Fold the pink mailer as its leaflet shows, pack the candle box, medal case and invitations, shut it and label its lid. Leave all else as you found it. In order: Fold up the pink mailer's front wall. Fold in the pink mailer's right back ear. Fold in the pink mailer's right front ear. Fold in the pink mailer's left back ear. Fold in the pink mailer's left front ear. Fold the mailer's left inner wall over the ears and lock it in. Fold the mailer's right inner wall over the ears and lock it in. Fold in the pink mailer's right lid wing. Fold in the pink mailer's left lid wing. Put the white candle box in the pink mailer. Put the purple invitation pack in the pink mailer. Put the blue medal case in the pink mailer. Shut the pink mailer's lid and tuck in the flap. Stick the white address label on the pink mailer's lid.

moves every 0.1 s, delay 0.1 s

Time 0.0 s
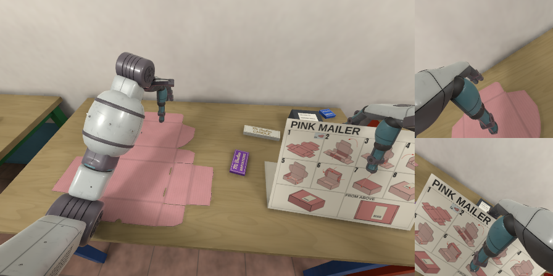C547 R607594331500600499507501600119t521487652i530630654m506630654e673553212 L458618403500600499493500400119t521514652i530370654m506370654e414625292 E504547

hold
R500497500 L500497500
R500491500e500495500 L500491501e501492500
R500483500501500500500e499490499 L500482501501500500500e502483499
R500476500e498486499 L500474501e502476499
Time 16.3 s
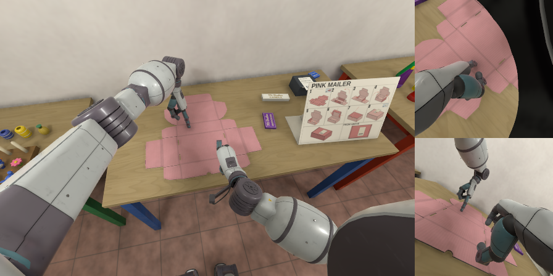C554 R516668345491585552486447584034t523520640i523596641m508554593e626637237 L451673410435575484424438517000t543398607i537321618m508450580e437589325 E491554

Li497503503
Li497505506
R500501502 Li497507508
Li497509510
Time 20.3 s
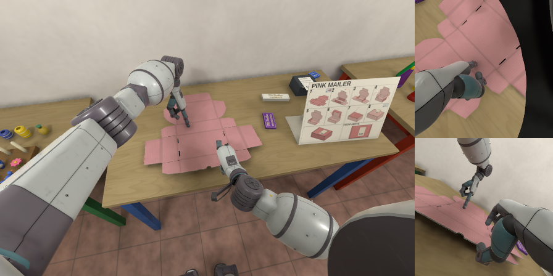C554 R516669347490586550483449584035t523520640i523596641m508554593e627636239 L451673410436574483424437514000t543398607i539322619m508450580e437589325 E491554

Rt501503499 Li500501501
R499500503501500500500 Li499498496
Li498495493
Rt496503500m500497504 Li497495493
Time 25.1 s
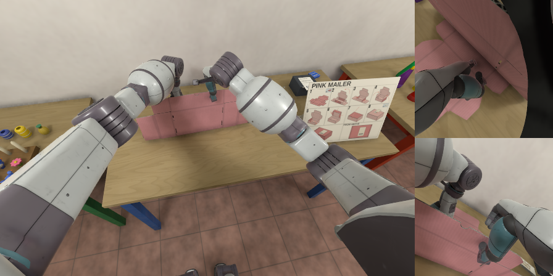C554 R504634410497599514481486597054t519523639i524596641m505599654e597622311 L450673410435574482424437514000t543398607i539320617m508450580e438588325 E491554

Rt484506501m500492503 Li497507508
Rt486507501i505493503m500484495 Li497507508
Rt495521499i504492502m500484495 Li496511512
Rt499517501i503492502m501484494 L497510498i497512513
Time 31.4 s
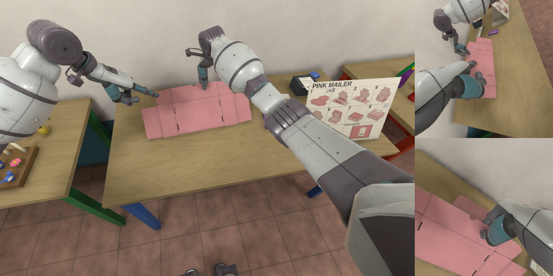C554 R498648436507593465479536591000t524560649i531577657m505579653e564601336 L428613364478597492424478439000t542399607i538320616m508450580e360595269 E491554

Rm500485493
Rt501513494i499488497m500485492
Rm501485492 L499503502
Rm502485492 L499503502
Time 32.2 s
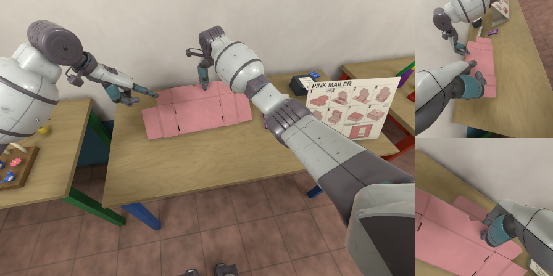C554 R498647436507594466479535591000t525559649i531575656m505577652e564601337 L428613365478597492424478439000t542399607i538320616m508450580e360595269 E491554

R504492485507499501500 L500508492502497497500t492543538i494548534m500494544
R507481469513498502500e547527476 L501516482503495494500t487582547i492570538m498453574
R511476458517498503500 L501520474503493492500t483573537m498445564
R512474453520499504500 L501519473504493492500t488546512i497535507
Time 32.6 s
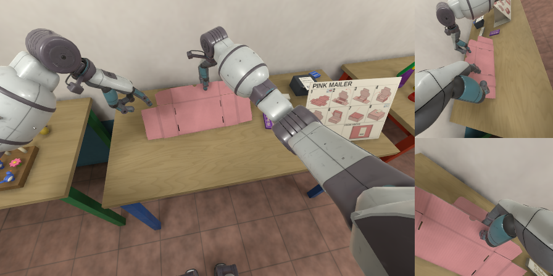C555 R500644430506596474477527594000t525559649i531575656m505576652e573606331 L428617361482598493426482436011t537435641i532361648m507444626e358597262 E491554

R512480449522500505500 L501522473504493491500t491522501m500481504
R509487444520500505500 L501526473504492491500t495512500
R506493440517500504500 L500524475504492491500t497508500
R503498438516501503500e538523452 L500515484
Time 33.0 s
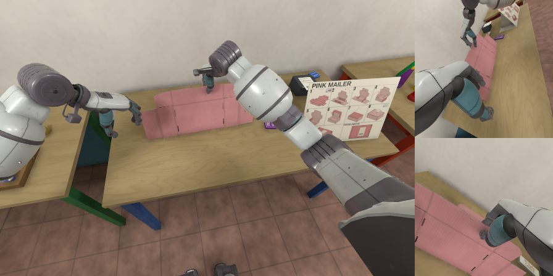C554 R504635412499600504476496597000t525559649i532575657m506575652e595619315 L429626350495600498432495427068t523484653i530396655m506396654e352601244 E491554

R501505437515501503500e533522450 L500505494t499502500
R498512438514501503500e527523448
R495520439513501503500e521524445
R492529441513501502500e514525442
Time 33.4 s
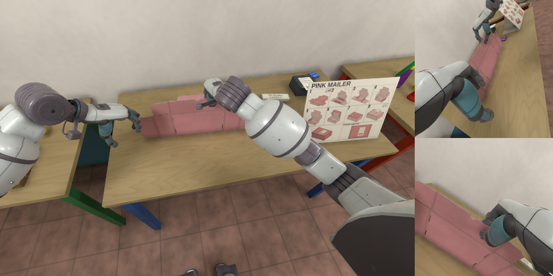C554 R505634389493596527478472594000t525560649i532576657m505575651e609628295 L429630346500600500435500424072t521488653i529396655m506396654e350601237 E491554

R489535444513501502500e509526439
R489539448514501502500e505524436
R489534451516501503500e503520434
R489537454517501504500e500517432
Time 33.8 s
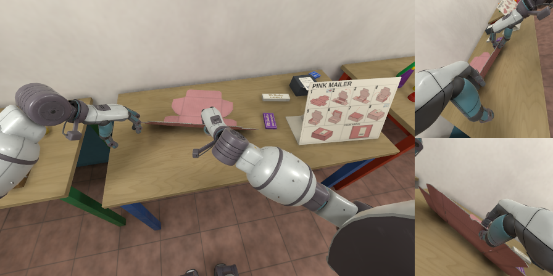C554 R502645365491588546482453586000t526557650i532577657m506571649e614638269 L429630346500600500435500424072t521488653i529396655m506396654e351601236 E491554

R489543456517501504500e496515433
R488547461516500504500e492512439
R488550466514500503500e489510450
R489554471511500503500e488508463
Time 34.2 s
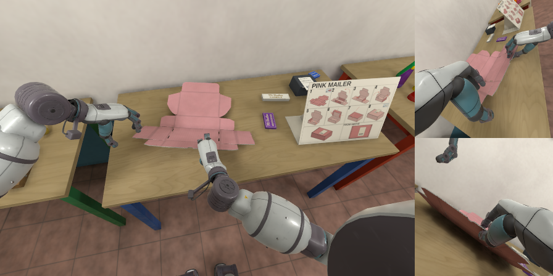C554 R498662350488574566486433573000t526555651i532576657m506571649e612645243 L429629346499600500434500424072t521488653i529396655m506396654e351601236 E491554

R490552476508499503500e488506476
R494533485504499502500m499502503e493503489
Rt497520491i500489497m499504504
Rt496520491
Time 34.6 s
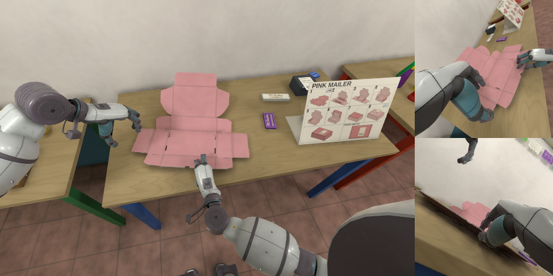C554 R494680341487564576489423563000t526554651i532576657m505572649e607648232 L429629346499600500435500424072t521488653i529396655m506396654e351601236 E491554

Rt496519491i500487496m500502502
Rt495519491m501499500
Rt494519491i499486496m501496498
R500501498
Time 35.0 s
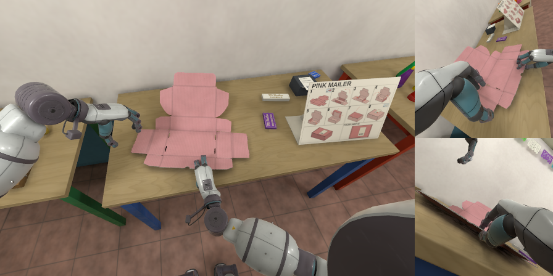C554 R494680341486564576489423563001t525555651i533577657m505576653e607648232 L429630346499600500435500424072t521488653i529396655m506396654e351601236 E491554

R500501497
Rt500518492m500496497
R500500499m500495495
Rm500494495
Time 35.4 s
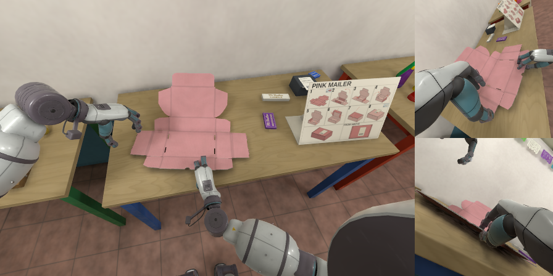C554 R494680340486564576489423563000t525555651i533577657m505575651e608648231 L429630346499600500435500424072t521488653i529396655m506396654e351601236 E491554

Rt499518492m500492495
Rm501491496 L502501501
Rt498519491m501490497 L516510512500506499500
L532520525500513500500
Rt501519491m501499501 L541526533500516500500
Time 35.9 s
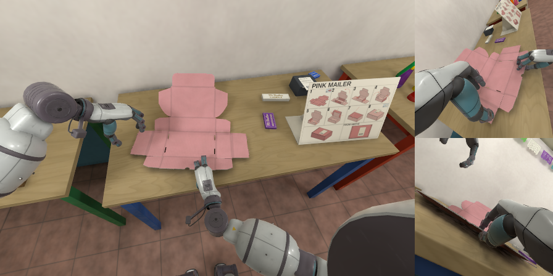C554 R494680340486564576489423563000t525554651i533576657m505573649e608648232 L434633350500600500430500428072t521488653i529396655m506396654e353603239 E491554

R501501502499500500500t500520491m501500501 L543525536500517500500
Rt499520491m501500502 L543525534500517500500
Rt498520491 L542525533501517500500
Rt497520491m500498500 L541527532501516500500
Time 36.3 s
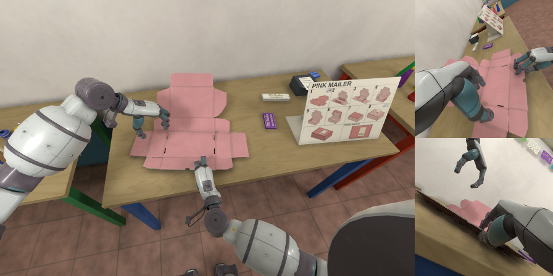C554 R494680340487564576489423563001t525554651i533576657m506574651e608648231 L452643364500600499415500448072t521488653i529396655m506396654e367613259 E491554

Rm500496498 L540529531500515500500
L533536526500512500500
L524544520501509500500
L513551512
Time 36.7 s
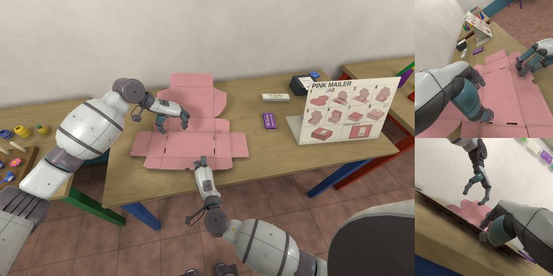C554 R494680340487564576490423563000t524554651i533576657m506574652e607648231 L467657376500600499406500466072t521488653i529396655m506396654e382617275 E491554

L506552506501501500500
L502549502
L502542502
L500533501
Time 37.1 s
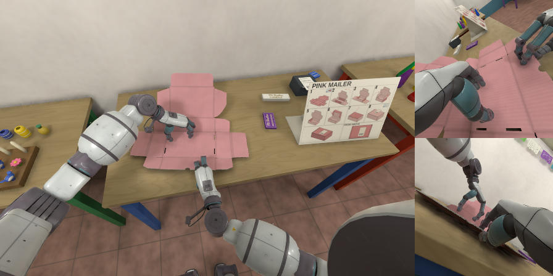C554 R494680340486564576489423563000t524554651i533576657m505574651e608648231 L470678378500600499405500469072t521488653i529396655m506396654e391623276 E491554

L500524500
Rt501519491m500499498 L499520499i500499500
Ri499488497m499499498 L498518499t498497500
Rm499499498 Li500497501
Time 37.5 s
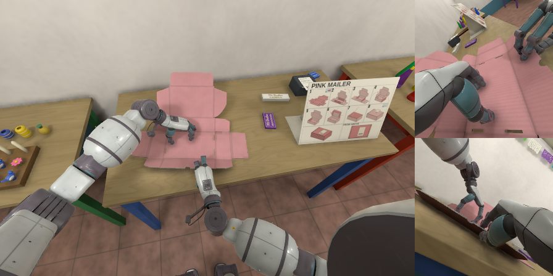C554 R494682341487564575489423563000t524555651i533576657m506573650e607648233 L471683380501600500405501469074t522491653i530398654m506396654e393625277 E491554

Ri500487497 Lt498495500m500499501
Rm500498499 Li499496501
Rt500519492m501498500 Lt498494500
Rt498497501i501505500m500508499 Li499495500
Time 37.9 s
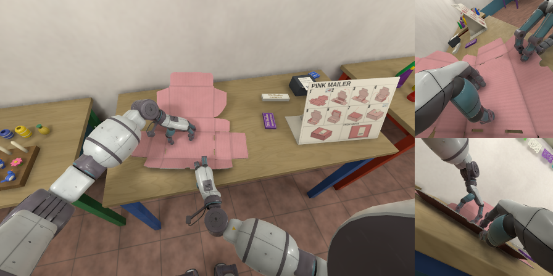C554 R494682341487564575489424564000t525555651i536576658m505573649e607648233 L471683380501600500405501469073t522491653i530398655m506396654e393625277 E491554

Rt496495501i501513501 Lt498493500
Rt495494501i500517502m500508498 Lt497493500i499494500
Rt496498500i499517501m500511501 Lt497493500m501499501
Rt498504499i500514500m500512502 Lt497493500
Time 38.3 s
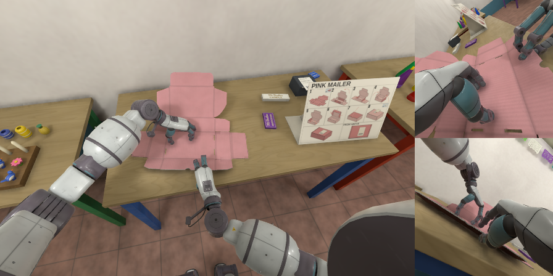C554 R494681340487564575489424564018t521547653i536591659m505581648e608648232 L471683380501600500405501469074t522490653i530397654m505395654e393626277 E491554

Rt500510497i501511499m500513502 Lt497492500i499494500
Rt503515496i502511499m499512501 Lm501500501
Rt505519493m499512500
Rt506518494m499512500 Lt497492500i499494500
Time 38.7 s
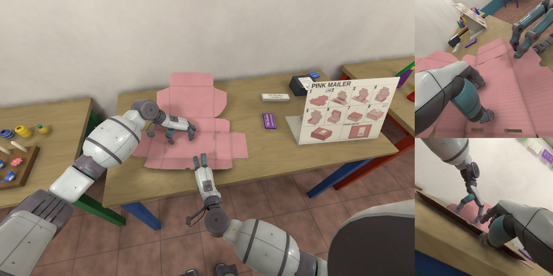C554 R494681340487564575489424563028t522553652i537605658m504598650e608648232 L470683380501600500405501468074t522490653i530397654m505395654e393626277 E491554

Rt506513495m500512499 Lt497491500
Rt505507496m500510499 Li499494500
Rt503500499 Lm501501501
Rt501495500 Lt496490500i499494500
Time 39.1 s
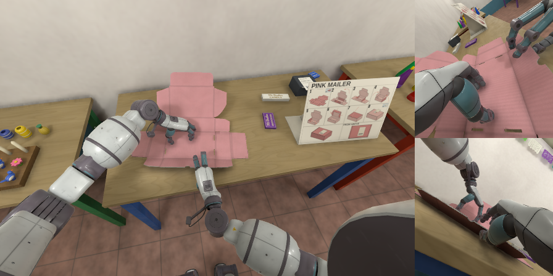C554 R494681340487564575489424563031t526559650i538608658m504612649e608648232 L470683380501600501405501468074t522490653i530396654m506395654e393626277 E491554

Rt498494500
Rt496495499
Rt496502497
Rt496512495 Lt496490499
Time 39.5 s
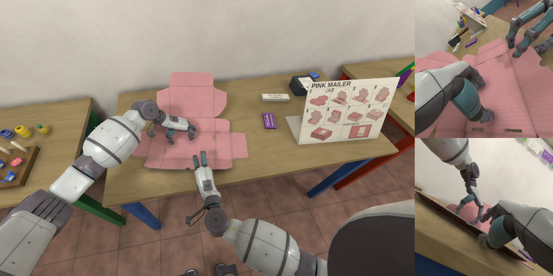C554 R494681340486564575489423563042t524548651i538608658m504614649e608648233 L470683380501600501405501468074t522489653i529395654m506395654e393626277 E491554

Lt496489499m500502501
Rt498512496
Rt499508497 Lt496491500i500496501
Rt501506497 Li500497501m500503502
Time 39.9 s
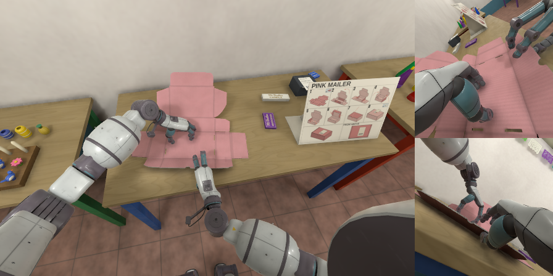C554 R494681340486564575489423563036t521555649i538608658m504614649e608648232 L470683380501600501405501468071t520486653i529395654m506395654e393626277 E491554

Rt502506498 Lt498494500
R501498504497504500500t504505498 Lt499496500
R503495507492511499500t504505498 Lm500502501
R505491511487514499500t503505498 Lt500498500
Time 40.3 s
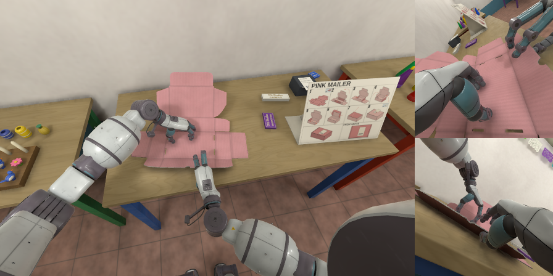C554 R494680341490567574491425566036t524554649i538608658m504614649e606648232 L470683380501600501405501469068t519484653i530396655m506396655e393626276 E491554

R506488514483512499500t501506498 Lm500501500
R508486519480508499500t498506497e482507510 Lt501500500i501496499
R508484522479504499500t496507497e488505524
R507485527478501500500t494507497e490504535 Lt501502500
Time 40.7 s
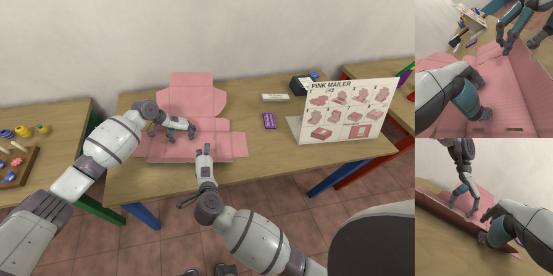C554 R498676345500583556501444583037t526554649i538608658m504614649e597652230 L471683381501600501405501468068t520483653i529394655m506395655e393626277 E491554

R506489531477500500500t493508497e488503542 Lt501503501i501498500
R504494535478500500500e484502547 Lt501503501i501498500
R502500538478501500500e481500550 Lt501504501
R502508537480501500500t500506497 Lt501505501i500499500
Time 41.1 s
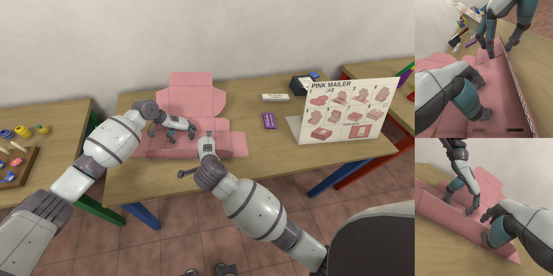C554 R499673355500596527501473596034t520556648i538608658m504614649e592653246 L471683381500600501405501468069t520484653i530394654m506396654e393626277 E491554

R501513533483500500500t502504498 Lt502506501
R500506514490500500500t505504499
R500488492498500500500t507503499 Lt502507501i500499501
R499475477504500500500t508504499 L496518496t502507500m500500501
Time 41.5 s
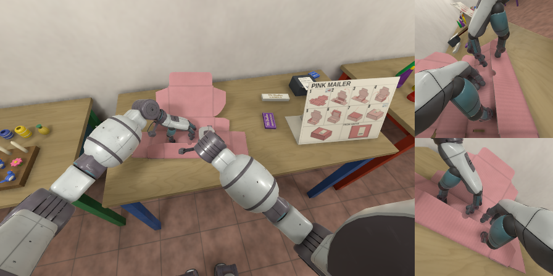C554 R499674363500600508501492600034t522557648i538608658m504614649e585653260 L471683381500600501405500469068t520485654i530395654m506397654e393625277 E491554

R499468473505500500500t507502499 Lt502507500
R499475480503500500500t503502499e505500493 Lt503508500m500499501
R499489492t499502499 Lt503509500i501499500
R500499500500500499500t497501500i497502499m501499502 Lm500499500
